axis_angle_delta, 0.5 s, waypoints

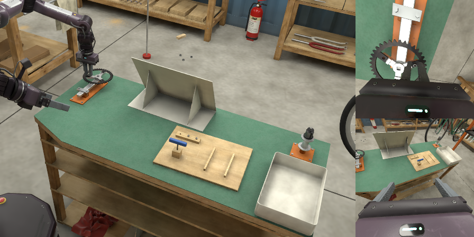R 451 -210 1261, 66 45 -59, 67 -72 20, 110. L 392 547 911, 0 0 -100, -95 30 0, 17. Base. Camera 791 -1212 1992, 5 79 -61, 100 0 7

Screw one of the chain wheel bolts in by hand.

right position: 0.0 0.0 0.0
left position: 0.0 0.0 0.0; rotation: 0.17 -0.09 -0.98 0.1; gripper: 0.6
base: 0.0 0.0 0.0
